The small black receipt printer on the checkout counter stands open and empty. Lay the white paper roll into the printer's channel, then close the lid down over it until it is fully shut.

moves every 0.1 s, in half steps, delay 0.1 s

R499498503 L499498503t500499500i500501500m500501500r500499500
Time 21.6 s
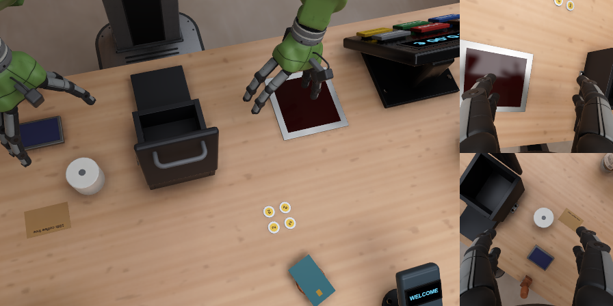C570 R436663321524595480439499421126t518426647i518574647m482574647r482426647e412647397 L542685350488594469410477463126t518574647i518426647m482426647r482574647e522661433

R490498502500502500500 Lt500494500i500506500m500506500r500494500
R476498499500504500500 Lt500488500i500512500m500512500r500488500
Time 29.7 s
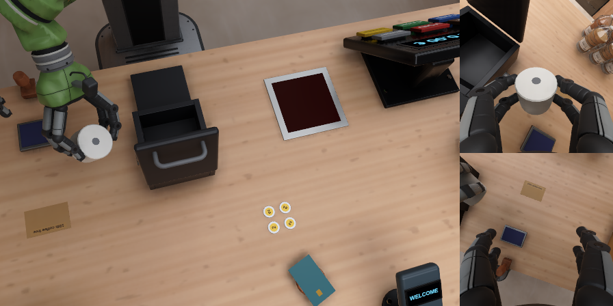C570 R398663318518595474420499440126t518426647i518574647m482574647r482426647e395647397 L449675318523577441434468432054t518535646i518464646m482464646r482535646e468646422

L533482532515476526500
L536484528515474526500
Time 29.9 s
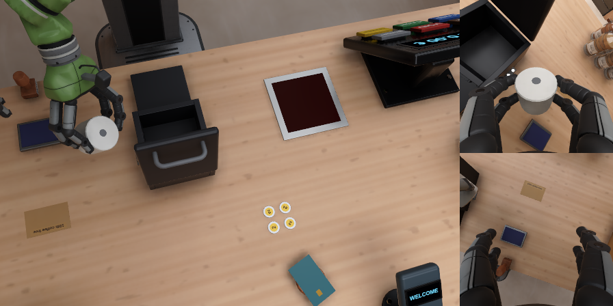C570 R398663318518595474420499440126t518426647i518574647m482574647r482426647e395647397 L453673322520584449446466423054t519535646i518464646m482464646r482535646e470646421

L539490525517474525500
L543492519515476526500
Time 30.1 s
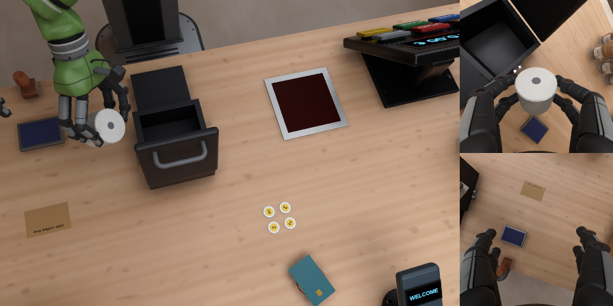C570 R398663318518595474420499440126t518426647i518574647m482574647r482426647e395647397 L456672325516588455456465417054t519535646i518464646m482464646r482535646e473645420

L547496513515476526500
L549500508515476526500
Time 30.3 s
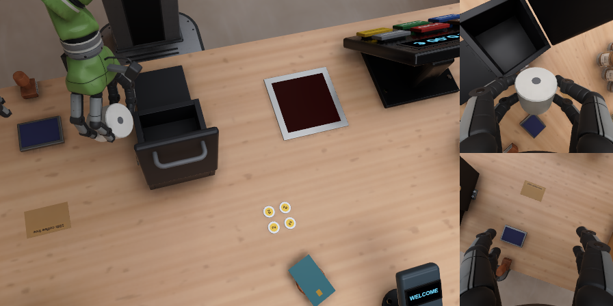C570 R398663318518595474420499440126t518426647i518574647m482574647r482426647e395647397 L460671327511591461467466412054t519535646i518464646m482464646r482535646e476644419

L552502504514476524500
L552504504515476526500
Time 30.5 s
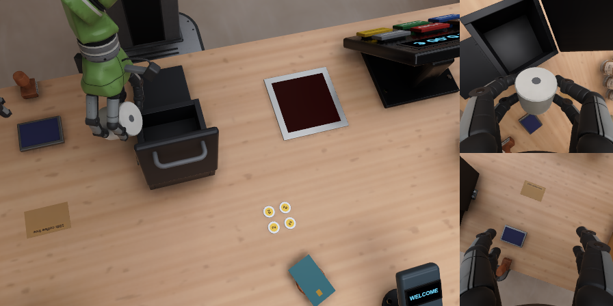C570 R398663318518595474420499440126t518426647i518574647m482574647r482426647e395647397 L464671328505594467478469408054t519535646i518464646m482464646r482535646e480644417

L551504507515476526500
L551502507515476526500
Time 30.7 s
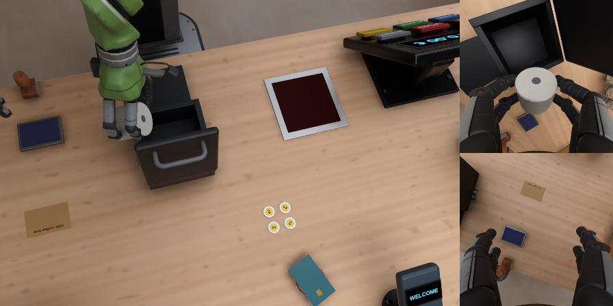C570 R398663318518595474420499440126t518426647i518574647m482574647r482426647e395647397 L468672328501596471486471405054t519535646i518464646m482464646r482535646e484643415

L551502507515476526500
L552502504515476526500
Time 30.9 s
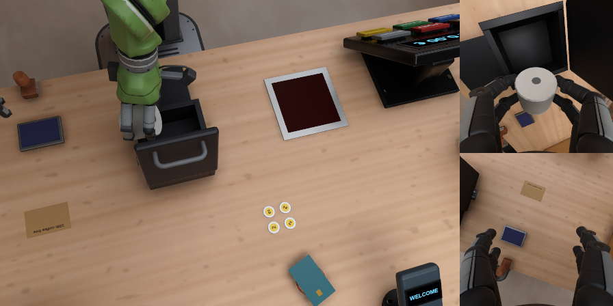C570 R398663318518595474420499440126t518426647i518574647m482574647r482426647e395647397 L474673328492597477500477403054t519535646i518464646m482464646r482535646e489642414

L548504506514476524500
L544502506511480521500
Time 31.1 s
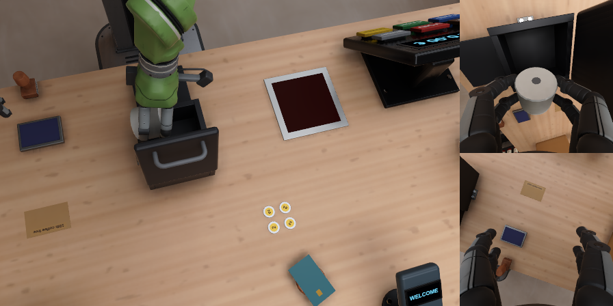C570 R398663318518595474420499440126t518426647i518574647m482574647r482426647e395647397 L478673329487597481508481402054t519535646i518464646m482464646r482535646e494640413

L534502508510484518500
L524498505505490513500
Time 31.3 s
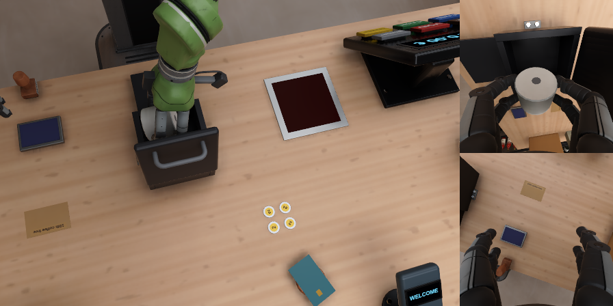C570 R398663318518595474420499440126t518426647i518574647m482574647r482426647e395647397 L483674329479596485519489402054t519535646i518464646m482464646r482535646e498640412

L513500505503494507500
hold
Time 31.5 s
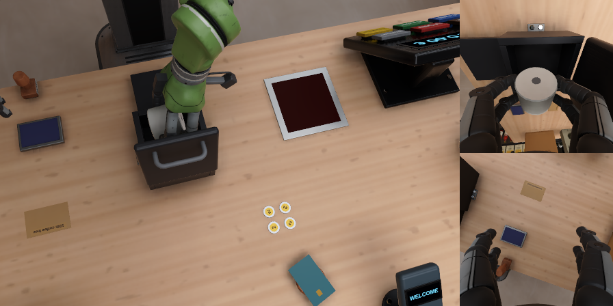C570 R398663318518595474420499440126t518426647i518574647m482574647r482426647e395647397 L485674329474596486523492403054t519535646i518464646m482464646r482535646e500639412

hold
hold
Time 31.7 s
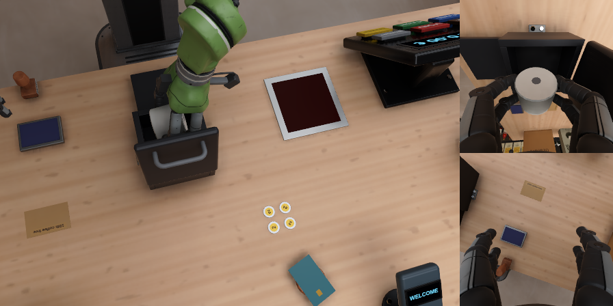C570 R398663318518595474420499440126t518426647i518574647m482574647r482426647e395647397 L486674329473595486525493403054t519535646i518464646m482464646r482535646e501639412

hold
hold
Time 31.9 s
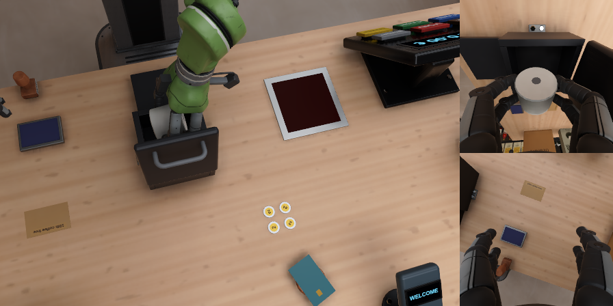C570 R398663318518595474420499440126t518426647i518574647m482574647r482426647e395647397 L486674329474595486525493403054t519535646i518464646m482464646r482535646e501639412

hold
L502498506
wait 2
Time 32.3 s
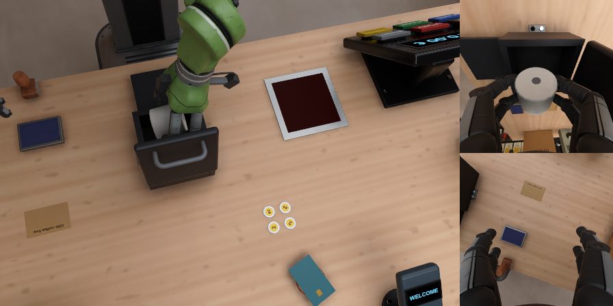C570 R398663318518595474420499440126t518426647i518574647m482574647r482426647e395647397 L486674329474595486525493403054t519535646i518464646m482464646r482535646e501639412

L502498504
L502500504
L503508501
